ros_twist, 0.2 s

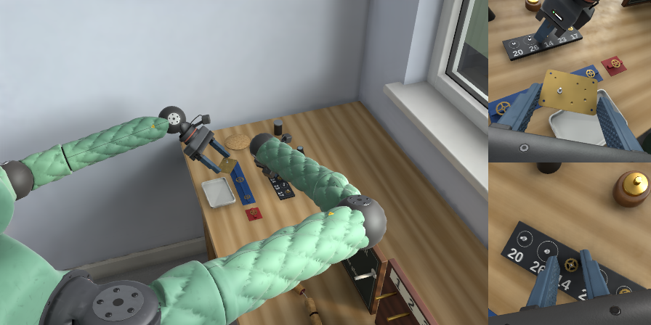R 966 -280 735, 45 -12 -88, -25 -97 1, 27. L 901 -100 807, -3 -76 -65, -100 5 -1, 69. Camera -273 -589 1872, 72 25 -65, 30 -95 -4

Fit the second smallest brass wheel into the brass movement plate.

right_twist: {linear: {x: 0.000, y: 0.000, z: 0.002}, angular: {x: 0.00, y: 0.00, z: 0.00}}
right_gripper: {position: 0.000}
left_twist: {linear: {x: 0.000, y: 0.001, z: 0.000}, angular: {x: 0.00, y: 0.00, z: 0.00}}
left_gripper: {position: 0.059}
